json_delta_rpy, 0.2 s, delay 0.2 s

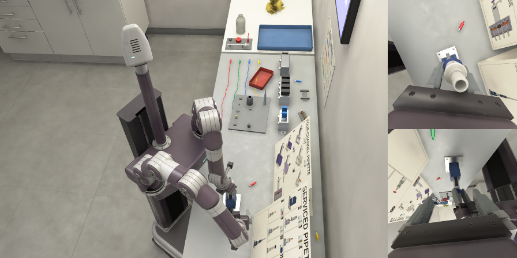R 418 -56 226, -48 58 -66, -77 -64 -1, 94. L 301 54 163, 0 34 -94, 100 0 0, 42. Base. Camera 866 -647 1707, -47 44 -76, 76 64 -10

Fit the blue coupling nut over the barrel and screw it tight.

{"right": {"position": {"x": 0.0, "y": -0.3, "z": 0.0}}, "left": {"position": {"x": -2.6, "y": 1.1, "z": -0.1}, "rotation": {"roll": 0.0, "pitch": 0.1, "yaw": -19.8}, "grip": 0.34}}
